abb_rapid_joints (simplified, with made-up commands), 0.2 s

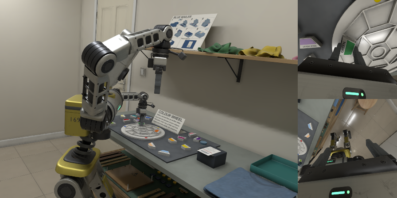R joints -8 144 54 95 -28 108 -132, 283 -189 451, 0 0 -100, 0 -100 0, 110. L joints 116 117 -112 92 -102 91 -12, 202 627 43, 0 0 -100, 19 -98 0, 37. Torso joints 384. Base. Camera 269 -1121 598, -1 98 -20, 100 3 9
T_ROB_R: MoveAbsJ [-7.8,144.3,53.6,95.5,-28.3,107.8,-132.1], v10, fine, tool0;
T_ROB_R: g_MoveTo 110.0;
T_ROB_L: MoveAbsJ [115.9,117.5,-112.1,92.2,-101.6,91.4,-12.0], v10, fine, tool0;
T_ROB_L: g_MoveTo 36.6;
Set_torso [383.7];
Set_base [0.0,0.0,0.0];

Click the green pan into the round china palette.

T_ROB_R: MoveAbsJ [-7.8,144.2,53.6,95.7,-28.4,107.6,-132.1], v10, fine, tool0;
T_ROB_L: MoveAbsJ [116.0,117.0,-111.9,91.5,-101.1,92.0,-12.2], v30, fine, tool0;
T_ROB_L: g_MoveTo 51.6;
Set_base [-0.1,0.0,0.0];
